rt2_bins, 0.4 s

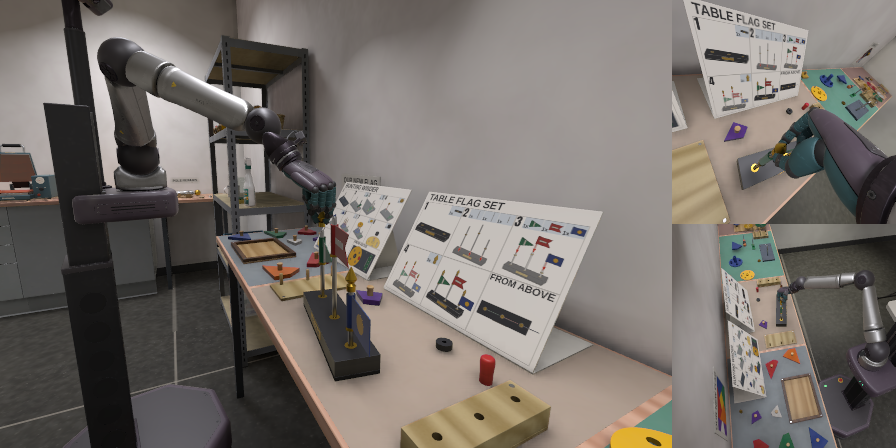R 352 -590 225, 16 8 -98, 47 -88 0, 2, tips 15 33 124, 16 57 126, 6 45 63, -10 43 56, -22 42 51. Base. Camera -46 -1203 353, 57 80 -19, 81 -58 0

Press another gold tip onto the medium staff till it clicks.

0 128 128 124 121 125 128 255 128 128 128 128 128 128 128 128 128 128 128 128 128 128 128 128 128 128
